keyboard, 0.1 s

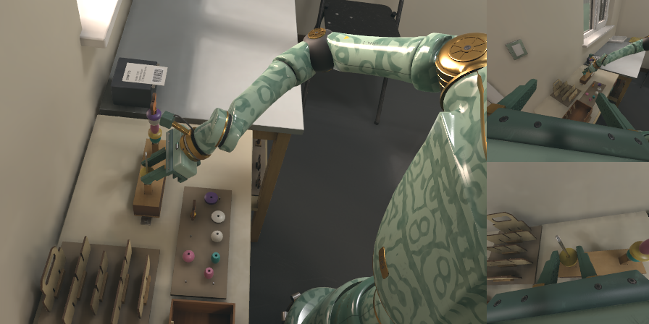R -113 820 583, -74 67 -6, -9 -1 100, 32. L 125 466 85, -60 34 72, 80 34 50, 110. Camera 953, 10 79 60, 99 -12 0

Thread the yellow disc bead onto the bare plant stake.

R> z15
